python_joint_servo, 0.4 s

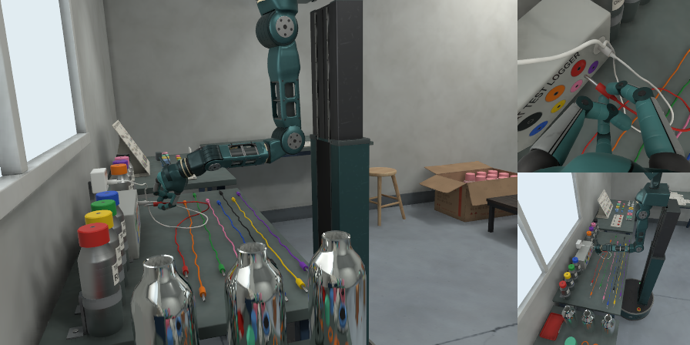R joints -9 -10 101 -48 -31 -165, 480 -64 104, 45 -52 -73, -89 -25 -37, 21, tips 0 30 106, 11 7 151, -12 7 151. Torso joints 763. Base. Camera 497 1277 447, -25 -95 -20, -96 26 -5
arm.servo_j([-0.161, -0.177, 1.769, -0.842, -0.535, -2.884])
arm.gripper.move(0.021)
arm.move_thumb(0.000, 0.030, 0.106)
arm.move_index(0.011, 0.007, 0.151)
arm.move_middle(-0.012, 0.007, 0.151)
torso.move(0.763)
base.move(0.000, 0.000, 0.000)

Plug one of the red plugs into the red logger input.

arm.servo_j([-0.153, -0.174, 1.759, -0.838, -0.524, -2.886])
arm.gripper.move(0.006)
arm.move_thumb(0.000, 0.029, 0.106)
arm.move_index(-0.003, -0.001, 0.142)
arm.move_middle(0.003, -0.002, 0.142)
